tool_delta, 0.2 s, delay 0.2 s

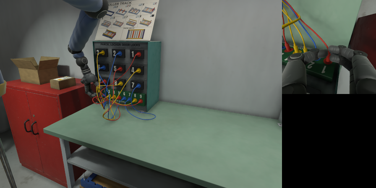R -320 386 1131, 31 95 3, -88 28 39, 2, tips 0 -15 159, 15 7 159, -15 13 160. Base. Camera 464, 0 31 95, 100 -1 0

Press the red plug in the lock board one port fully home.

R495500501500500500498t500512492i500494497m500488494 B500500500
